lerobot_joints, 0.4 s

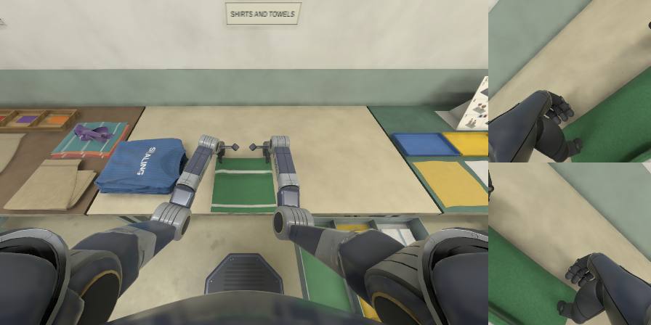R joints -22 37 27 53 -15 -54 -3, 632 -118 828, -8 0 -100, 100 6 -8, 40, tips 15 20 124, 21 74 125, 4 74 125, -13 75 122, -27 77 109. L joints -1 36 -15 53 1 -55 14, 633 120 827, -7 1 -100, -100 4 7, 40, tips 15 -19 124, 21 -74 125, 4 -74 125, -12 -75 122, -28 -76 109. Torso joints 670. Base. Head 0 54. Camera 108 0 1521, 58 0 -82, 0 -100 0
{"right_j1.pos": -22.3, "right_j2.pos": 37.3, "right_j3.pos": 27.3, "right_j4.pos": 52.8, "right_j5.pos": -14.6, "right_j6.pos": -54.4, "right_j7.pos": -3.0, "right_grip.pos": 41, "right_thumb_x.pos": 14.7, "right_thumb_y.pos": 19.5, "right_thumb_z.pos": 124.4, "right_index_x.pos": 21.2, "right_index_y.pos": 74.4, "right_index_z.pos": 125.1, "right_middle_x.pos": 3.8, "right_middle_y.pos": 74.0, "right_middle_z.pos": 125.2, "right_ring_x.pos": -12.5, "right_ring_y.pos": 74.8, "right_ring_z.pos": 121.7, "right_little_x.pos": -27.3, "right_little_y.pos": 76.9, "right_little_z.pos": 109.3, "left_j1.pos": -1.4, "left_j2.pos": 35.9, "left_j3.pos": -15.5, "left_j4.pos": 52.7, "left_j5.pos": 1.2, "left_j6.pos": -55.3, "left_j7.pos": 13.6, "left_grip.pos": 42, "left_thumb_x.pos": 15.1, "left_thumb_y.pos": -19.1, "left_thumb_z.pos": 123.9, "left_index_x.pos": 21.3, "left_index_y.pos": -74.2, "left_index_z.pos": 125.0, "left_middle_x.pos": 3.9, "left_middle_y.pos": -73.7, "left_middle_z.pos": 125.1, "left_ring_x.pos": -12.5, "left_ring_y.pos": -74.8, "left_ring_z.pos": 121.7, "left_little_x.pos": -27.6, "left_little_y.pos": -76.3, "left_little_z.pos": 109.1, "t1.pos": 669.8, "forward.pos": 0.0, "left.pos": 0.0, "turn_left.pos": 0.0, "pan.pos": 0.0, "tilt.pos": 54.4}

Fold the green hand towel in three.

{"right_j1.pos": -22.1, "right_j2.pos": 37.3, "right_j3.pos": 27.2, "right_j4.pos": 51.4, "right_j5.pos": -14.7, "right_j6.pos": -52.9, "right_j7.pos": -2.8, "right_grip.pos": 42, "right_thumb_x.pos": 14.6, "right_thumb_y.pos": 19.6, "right_thumb_z.pos": 124.4, "right_index_x.pos": 21.1, "right_index_y.pos": 73.8, "right_index_z.pos": 125.5, "right_middle_x.pos": 3.8, "right_middle_y.pos": 74.1, "right_middle_z.pos": 125.3, "right_ring_x.pos": -12.6, "right_ring_y.pos": 74.9, "right_ring_z.pos": 121.7, "right_little_x.pos": -27.2, "right_little_y.pos": 76.9, "right_little_z.pos": 109.3, "left_j1.pos": -1.5, "left_j2.pos": 35.9, "left_j3.pos": -15.5, "left_j4.pos": 51.4, "left_j5.pos": 1.0, "left_j6.pos": -53.9, "left_j7.pos": 13.8, "left_grip.pos": 41, "left_thumb_x.pos": 15.2, "left_thumb_y.pos": -19.1, "left_thumb_z.pos": 123.9, "left_index_x.pos": 21.4, "left_index_y.pos": -74.1, "left_index_z.pos": 125.3, "left_middle_x.pos": 3.9, "left_middle_y.pos": -73.9, "left_middle_z.pos": 125.1, "left_ring_x.pos": -12.0, "left_ring_y.pos": -75.0, "left_ring_z.pos": 121.1, "left_little_x.pos": -27.2, "left_little_y.pos": -76.2, "left_little_z.pos": 109.7, "t1.pos": 669.9, "forward.pos": 0.2, "left.pos": -0.1, "turn_left.pos": 0.0, "pan.pos": 0.1, "tilt.pos": 54.4}
